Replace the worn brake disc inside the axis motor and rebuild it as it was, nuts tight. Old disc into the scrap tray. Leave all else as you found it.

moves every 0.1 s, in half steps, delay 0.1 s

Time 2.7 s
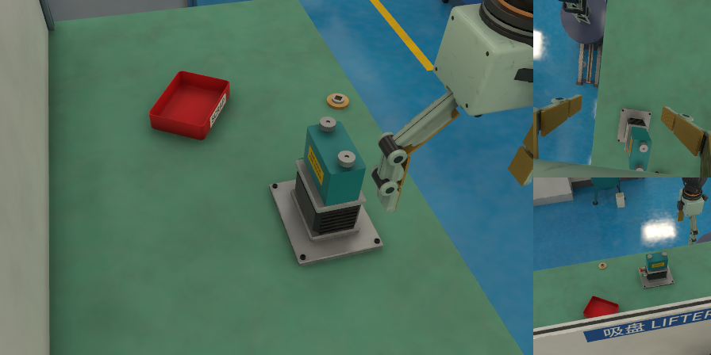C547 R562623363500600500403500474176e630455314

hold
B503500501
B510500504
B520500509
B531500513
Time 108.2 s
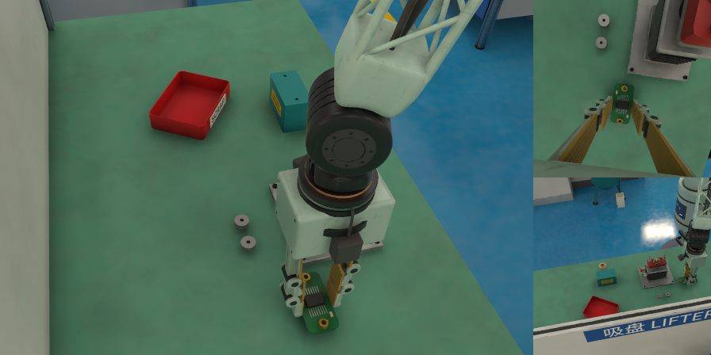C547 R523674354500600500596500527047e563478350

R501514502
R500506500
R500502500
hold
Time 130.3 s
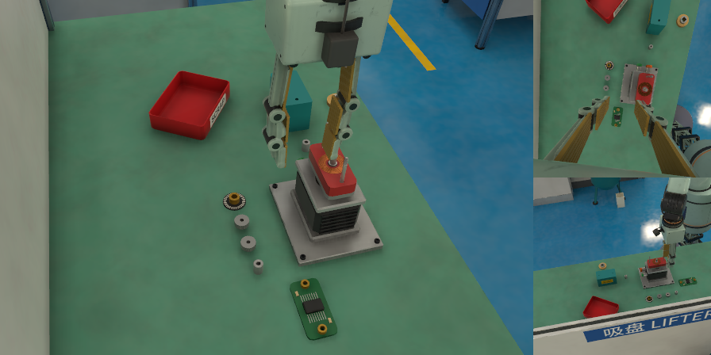C547 R519625388498600500596502526063e593453364

R560502562
R541536544
R521562524
R510576510502500496500
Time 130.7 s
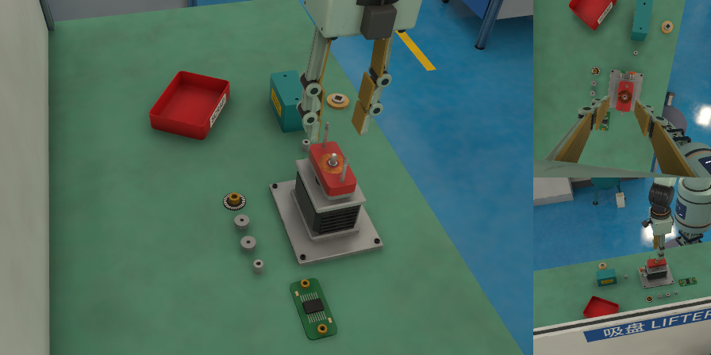C547 R530627399498600499597502526063e600450371

R502576503
R500574500
R500564500
R502542499
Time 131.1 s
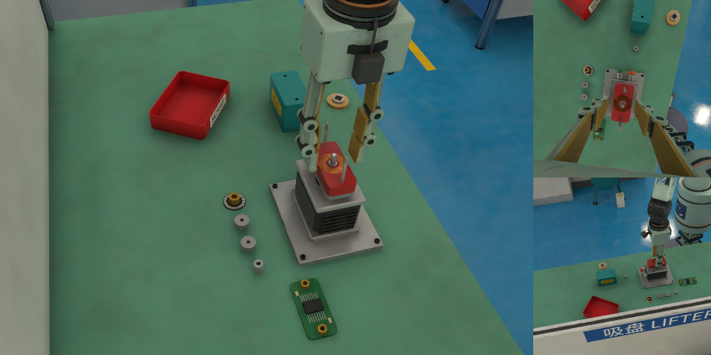C547 R530644400500600500597500526063e590458376

R502520499
R500506500
hold
hold
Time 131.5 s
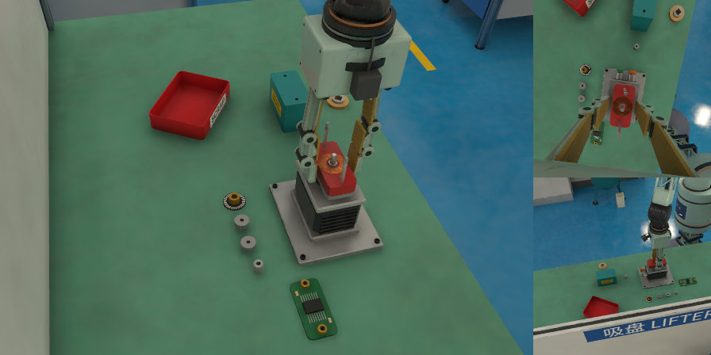C547 R530648400500600500597500526063e586462377

R500500500500500500476
hold
hold
hold
R500500500
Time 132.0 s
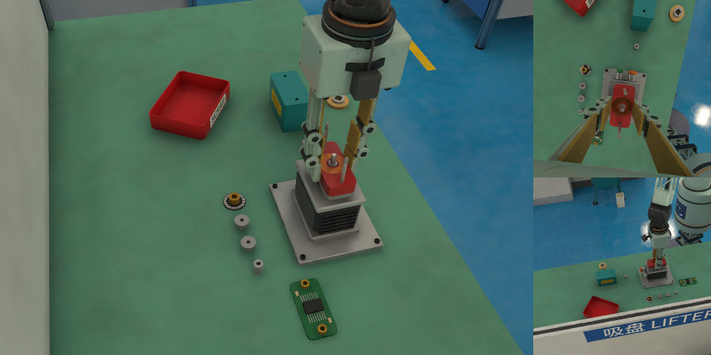C547 R530648400500600500597500526047e586462377

hold
hold
R500486500
R500468500
R500448500
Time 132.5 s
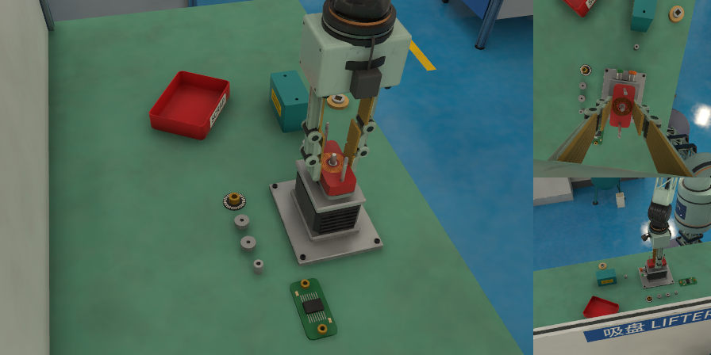C547 R531646400500600500597500526047e587461377

R500436500
R500434500
R500438500
R494442499
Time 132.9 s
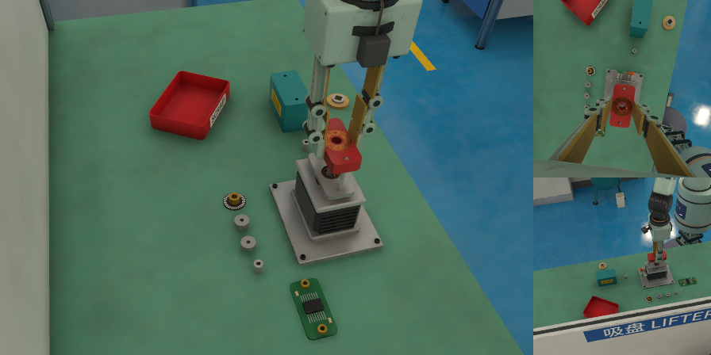C547 R530634400500600500597500526047e594454374

R488442497
R464458490
R437482483
R412510477
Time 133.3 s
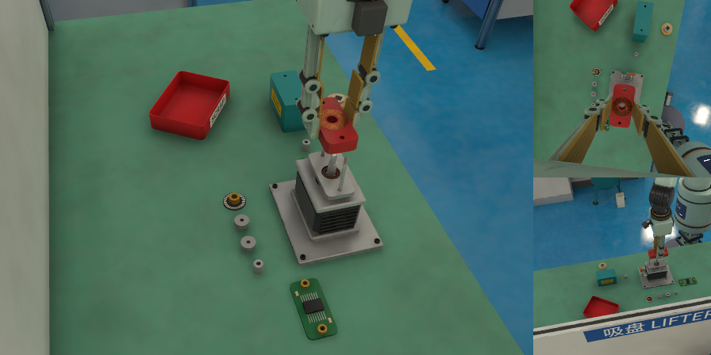C547 R525624398500600500597500526047e599450371

R404526473
R404540473
R408548475
R410558476
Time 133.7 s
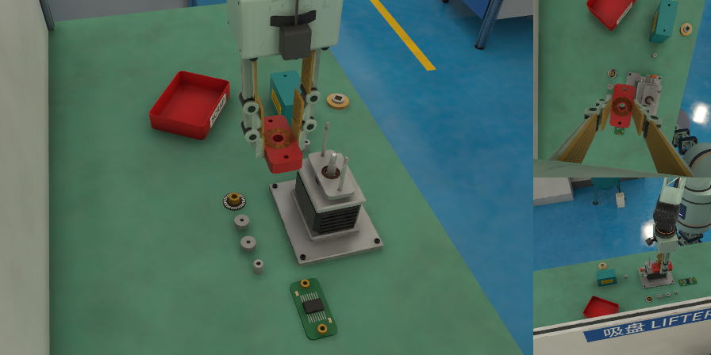C547 R505630393502600500597498526047e585460369

R414564478
R421570480
R427576481
R437584483
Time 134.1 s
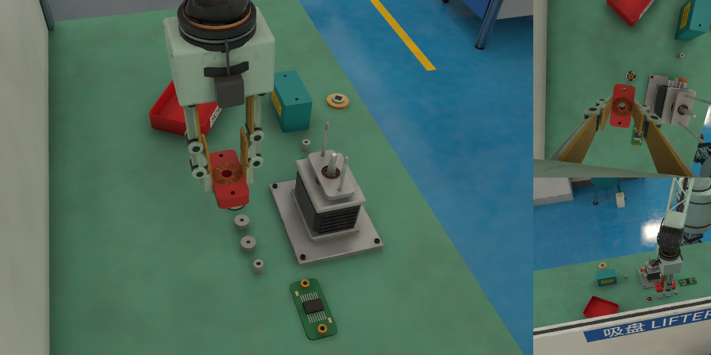C547 R487645388502600500596498526047e568475367

R445590484
R460592488
R475588494
R489572499
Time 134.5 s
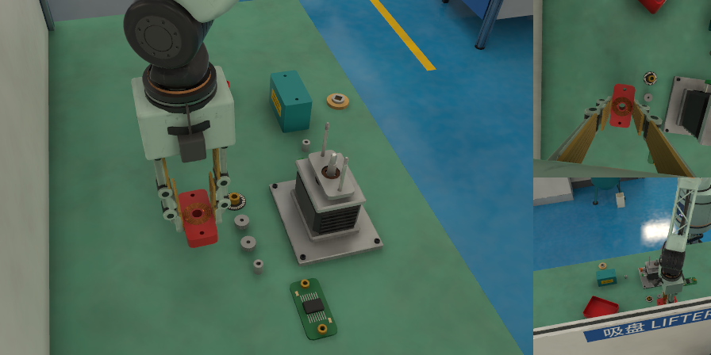C547 R476665385502600500596498526047e554492367

R496552501
R500532500
R503518500
R503508500
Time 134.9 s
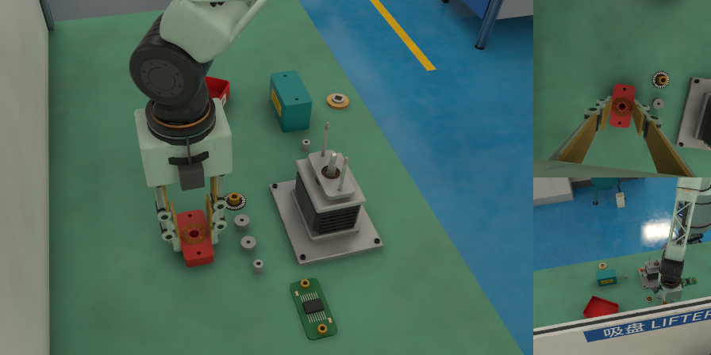C547 R475676385500600500597500526047e549500368

hold
hold
R500502500500500500514
hold
hold
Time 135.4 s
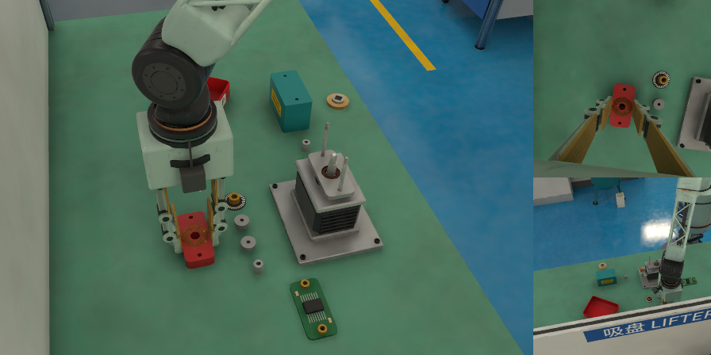C547 R475677385500600500597500526049e549501368

hold
R500492500
R500474500
R503448500
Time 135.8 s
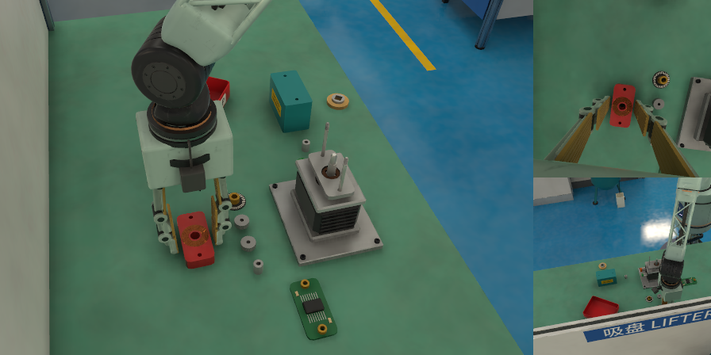C547 R475676385500600500597500526061e549501368

R510422503
R518404507
R536398510
R548404513
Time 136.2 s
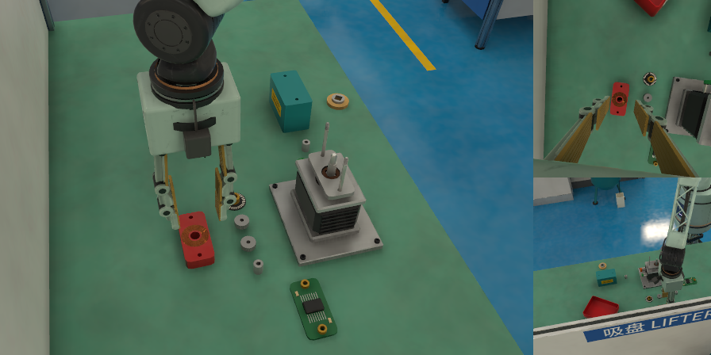C547 R478658386499600500597501526061e556490367

R562410515
R572418518
R580426522
R585432525
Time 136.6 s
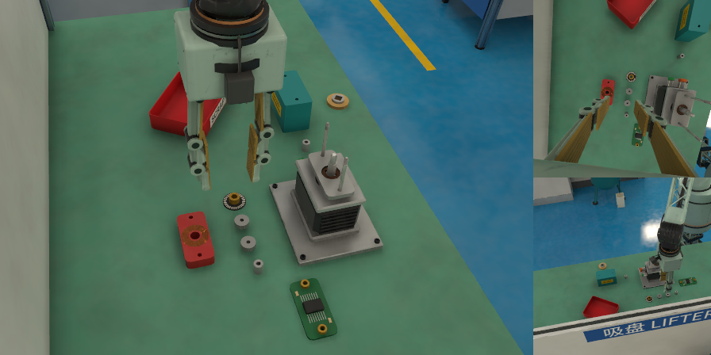C547 R492639389498600501596502526061e571472367

R590440524
R595446525
R599456527
R598470525
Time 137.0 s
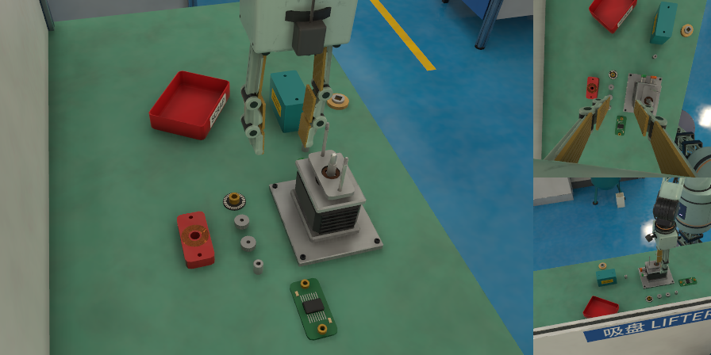C547 R512627395498600500596502526061e588457369

R591490523
R573514519
R543542513
R518564507
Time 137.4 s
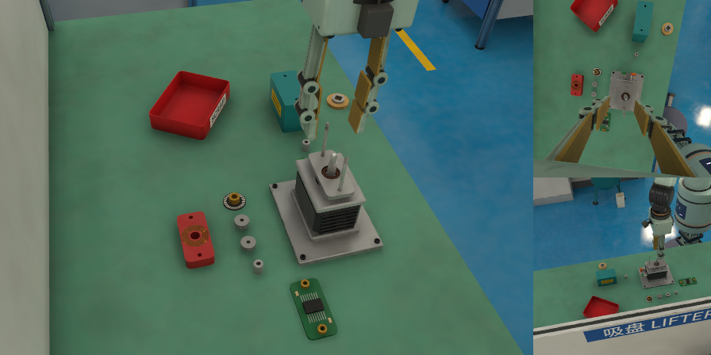C547 R529626399498600500597502526061e600450371

R504576502
R503578500
R500574500
R500562500
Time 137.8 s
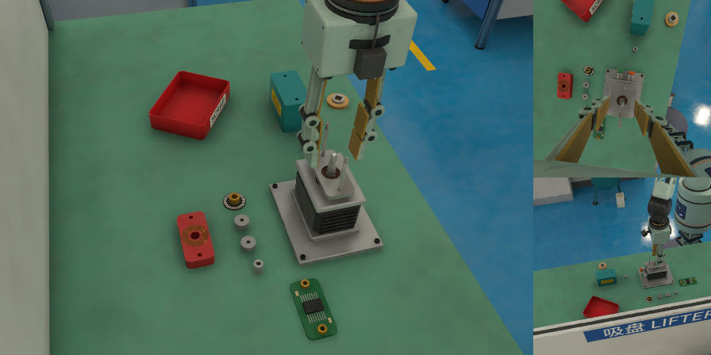C547 R531642400500600500597500526061e591457375

R502542499
R502522499
hold
hold
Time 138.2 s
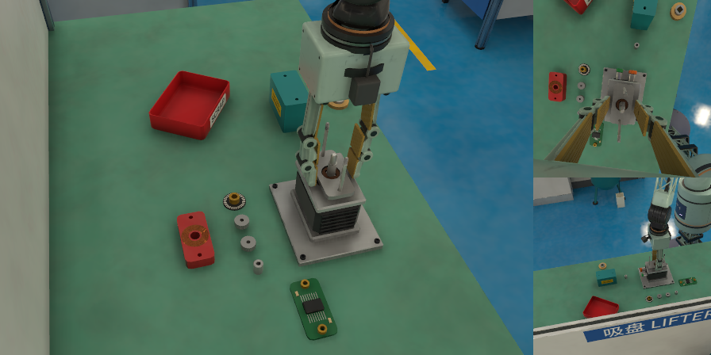C547 R531650400500600500597500526061e585463378

hold
hold
R498500501500500500480
hold
R500500500
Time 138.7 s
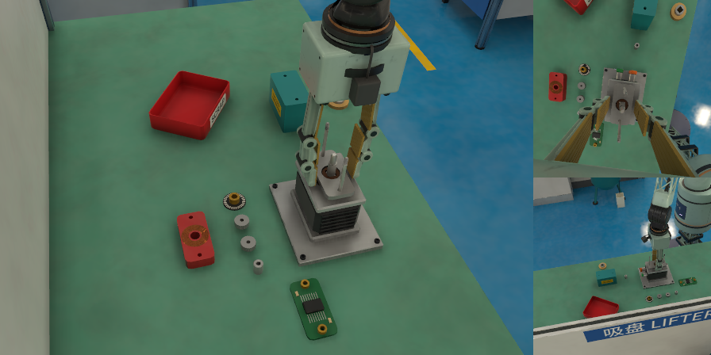C547 R531650400500600500597500526061e585463378

hold
hold
hold
R500494500
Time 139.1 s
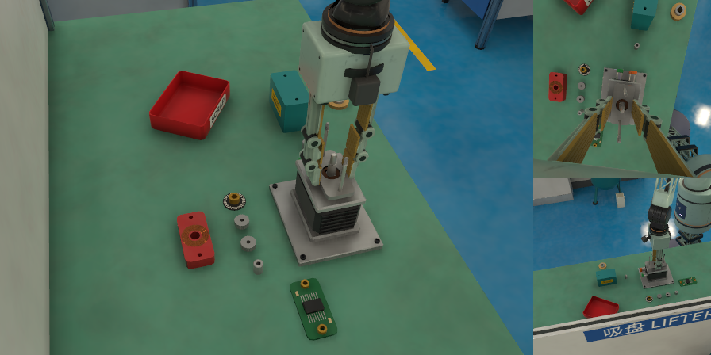C547 R530650400500600500597500526047e585463378

R500478500500500500490
R500460500
R500446500
R500442500
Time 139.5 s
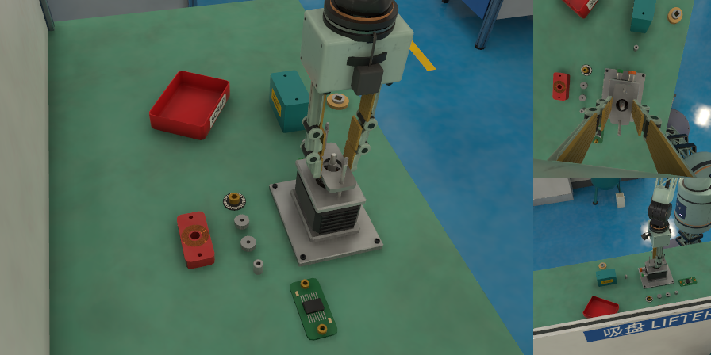C547 R531644400500600500597500526047e588460377

R500440500
R500442500
R500442500
R497442492
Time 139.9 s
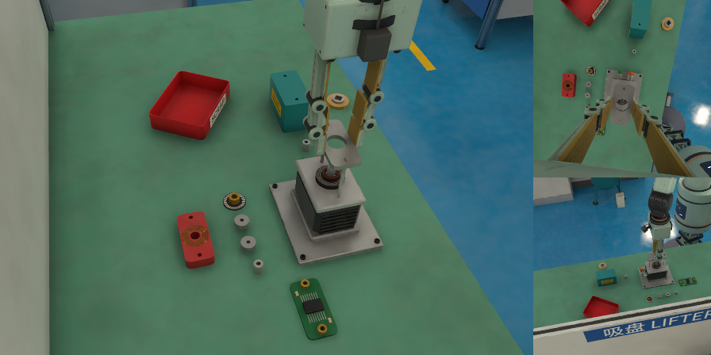C547 R531632400500600500597500526047e595454373

R487442477
R473456458
R460484435
R450512419
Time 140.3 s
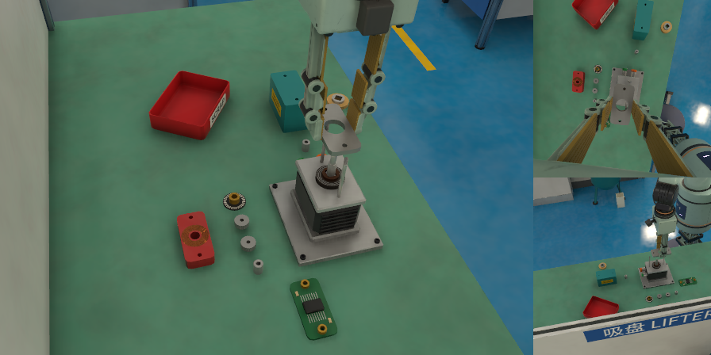C547 R527621393500600500597500526047e601448368

R447532415
R449544418
R452554421
R454560424
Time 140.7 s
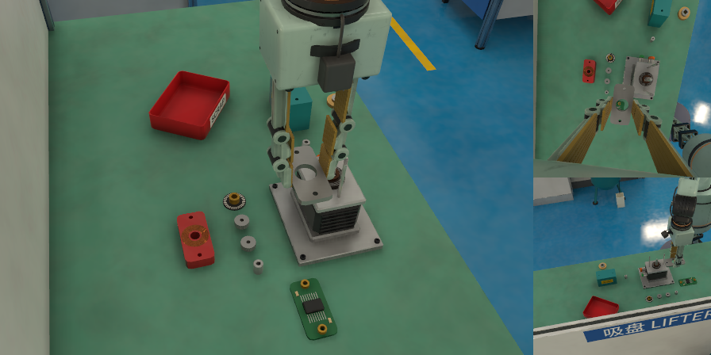C547 R516629375501600501597498526047e591453359

R457566427
R459572433
R462578438
R467584444
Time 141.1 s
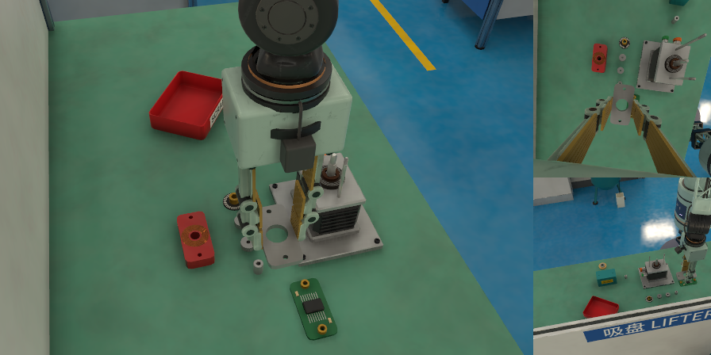C547 R506644360501600501597498526047e577463351

R472592451
R475594461
R482590473
R492580486
